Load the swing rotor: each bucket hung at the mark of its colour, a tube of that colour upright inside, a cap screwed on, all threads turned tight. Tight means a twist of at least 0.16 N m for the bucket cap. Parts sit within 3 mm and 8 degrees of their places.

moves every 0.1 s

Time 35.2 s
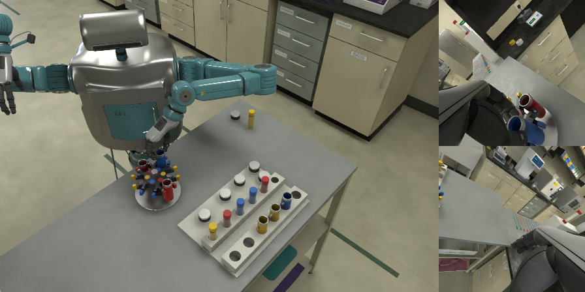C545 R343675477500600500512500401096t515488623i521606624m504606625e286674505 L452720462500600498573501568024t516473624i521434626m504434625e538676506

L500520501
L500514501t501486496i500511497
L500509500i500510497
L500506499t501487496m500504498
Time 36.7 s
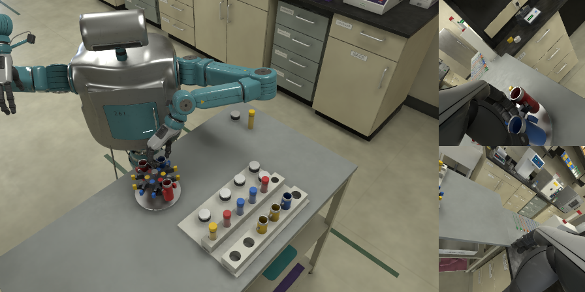C545 R343675477500600500512500401096t515488623i521606624m504606625e286674505 L452727462500600498573501568031t516477624i521431625m504431624e538680505

hold
Lm500496501
Lt499501500
L501499500
L504492498500498500500m500499500
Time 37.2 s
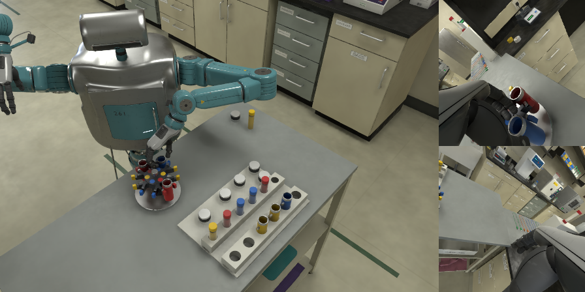C545 R343675477500600500512500401096t515488623i521606624m504606625e286674505 L452727462500600498573501568040t515481624i521426625m504426625e538680505

L510486493500495500500t500499500i500501500m501500500
L523489484500491500500m501500500
L536496475500487500500m500501500
L544499469500484500500e510503518
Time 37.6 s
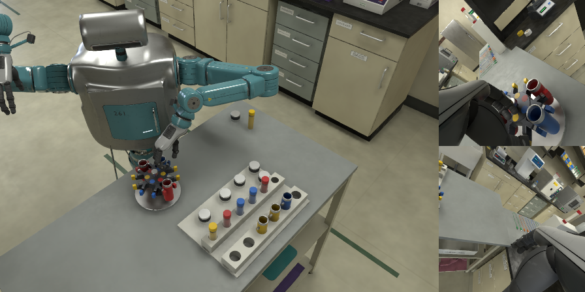C545 R343675477500600500512500401096t515488623i521606624m504606625e286674505 L462723456500600498564501577039t515480624i521427625m505426625e541680510

L546500468500483500500
L546499468500482500500
L546500468500482500500
L546500468500482500500
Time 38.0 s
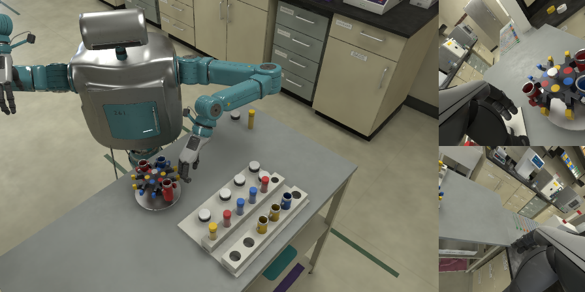C545 R343675477500600500512500401096t515488623i521606624m504606625e285674505 L481723442500600499542501591039t515480624i521427625m504427625e544681515

L546500469500482499500
L545500469500483499500
L545501468500483500500e498497496
L546501468500482500500
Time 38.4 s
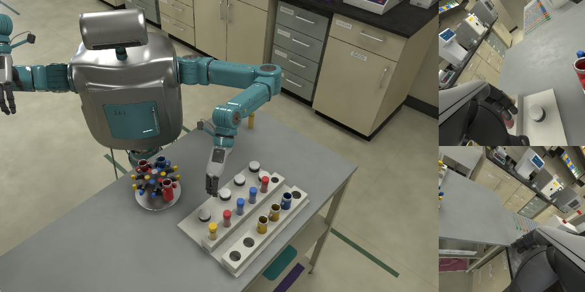C545 R343675477500600500512500401096t515488623i521606624m504606625e285674505 L501723429500600500517500598039t515480624i521427625m504427625e543682515

L546501468500482499500
L545502468500482499500
L545503468499483500500
L543504470499484500500
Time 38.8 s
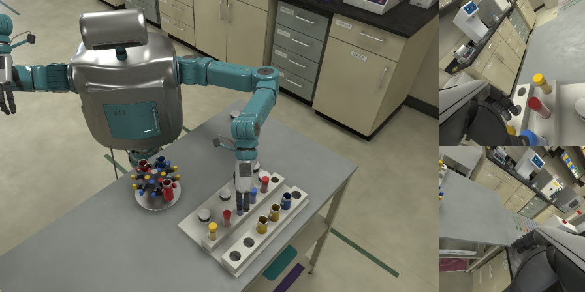C545 R343675477500600500512500401096t515488623i521606624m504606625e285674505 L521724415499600501491499600038t515480624i521427625m504427625e541682509

L539505472499485499500
L530507478500488499500
L520508485500491499500
L510505492499495499500
